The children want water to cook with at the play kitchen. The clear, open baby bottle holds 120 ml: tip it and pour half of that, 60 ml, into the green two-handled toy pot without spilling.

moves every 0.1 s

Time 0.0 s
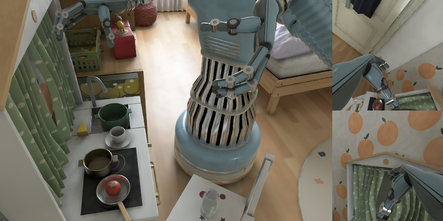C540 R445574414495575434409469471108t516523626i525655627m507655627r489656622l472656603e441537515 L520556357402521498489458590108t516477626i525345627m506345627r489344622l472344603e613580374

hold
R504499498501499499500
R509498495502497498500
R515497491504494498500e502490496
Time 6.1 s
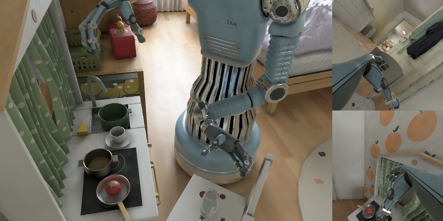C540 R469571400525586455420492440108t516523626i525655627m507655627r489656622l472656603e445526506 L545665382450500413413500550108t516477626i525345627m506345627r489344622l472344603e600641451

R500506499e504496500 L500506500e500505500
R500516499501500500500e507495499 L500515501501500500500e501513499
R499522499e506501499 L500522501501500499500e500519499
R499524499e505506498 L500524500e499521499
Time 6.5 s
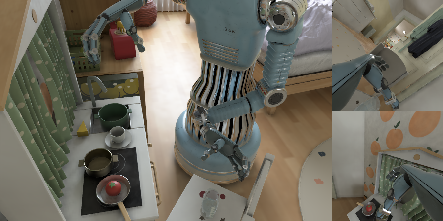C540 R468579400525586455420492440108t516523626i525655627m507655627r489656622l472656603e447525505 L545672382450501413413500550108t516477626i525345627m506345627r489344622l472344603e600646451

R500524500500500500500e504508497 L500524500e499521498
R501520501e503509499 L500521500e500520497
R501512502e503510502 L500513499499500501500e502519497
R502503502e504505504 Le503513498
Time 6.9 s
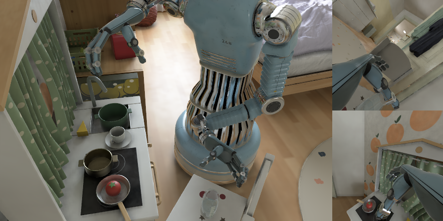C540 R468586400525586455420492440108t516523626i525655627m507655627r489656622l472656603e448529505 L545680382450501413413500550108t516477626i525345627m506345627r489344622l472344603e600655450

R502499501500500501500e503499502
Re502496500 L500499500
R500501500500500500500
hold
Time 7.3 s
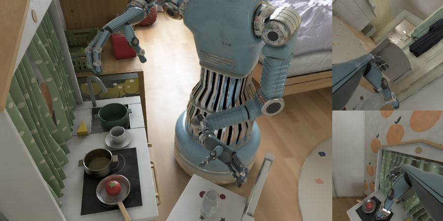C540 R469586400525586455420492440108t516523626i525655627m507655627r489656622l472656603e449529505 L545680381450500413413500550108t516477626i525345627m506345627r489344622l472344603e600657449

Lt500496500i500505500m500505500r500505500l500503502
L499506498t500492502i500510500m500510500r500510500l500507503
L496513495t500492502i500505500m500505500r500505500
L494520492t500496501i500505500m500505500r500505500
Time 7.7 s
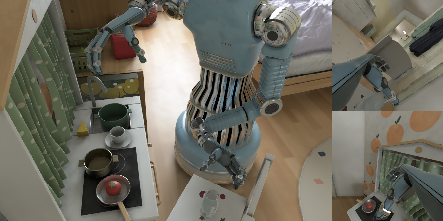C540 R469586400525586455420492440108t516523626i525655627m507655627r489656622l472656603e449529505 L544684380450500413413500550101t516470628i525352627m506352627r489351622l472351606e598657449

L492526490m500503500l500501500
L492530490t500499500m500503500r500503500
L492532489t500498499i501500500m500501500
L493531489t500497501i500501500
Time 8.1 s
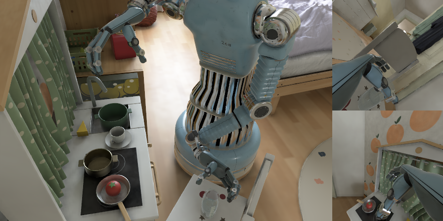C540 R469586400525586455420492440108t516523626i525655627m507655627r489656622l472656603e449529505 L540697375450499414414501550097t516468628i525355627m506355627r489354622l472352606e588658445

L494529490t500500501
L495524492t500499498
L496519494t500499499
L497516496t500498498
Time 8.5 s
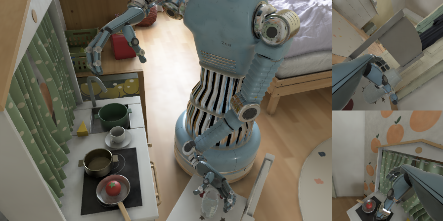C540 R469586400525586455420492440108t516523626i525655627m507655627r489656622l472656603e449529505 L538707372450499414414500550096t516468627i525355627m506355627r489354622l472352606e575657441

L498512496e481496490
L499507497e489497492
Le497499497
hold
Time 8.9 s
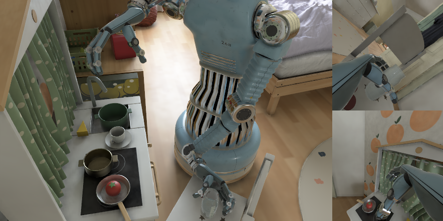C540 R469586400525586455420492440108t516523626i525655627m507655627r489656622l472656603e449529505 L538710371450500414414500550095t516467627i525355627m506355627r489354622l472352606e569656438

hold
Lt501494500i500505500m500506500r500505500l499498498
Lt501494501i501508502m500508501r500508502l497498498
Lt501491502i503508502m501508501r499508502
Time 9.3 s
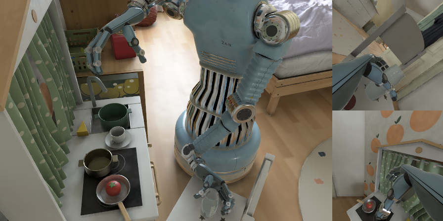C540 R469586400525586455420492440108t516523626i525655627m507655627r489656622l472656603e449529505 L538710371450500414414500550086t517462627i525360628m506360627r489358623l471351605e569656438

Lt501488502i503508501m502508500r499508501l498498498
Lt501488502i502508501m502508500r499508501
Lt501487501i502508501m501508500r500508501l500499499
Lt501487501i502508501m500508500r500508501l500501500
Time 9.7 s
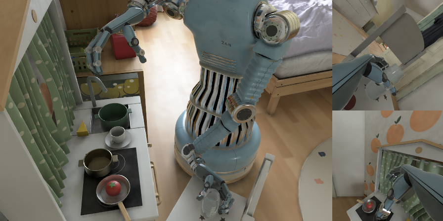C540 R469586400525586455420492440108t516523626i525655627m507655627r489656622l472656603e449529505 L538710371450500414414500550060t518448630i529371630m508370628r488370625l469349603e569656438

Lt501487500i501508501m500508500r500508500
Lt502487499i500508500m500508499r500508500
Lt502487499i500508500m500508499r500508500l500501500
Li500508500m499507499l500502500
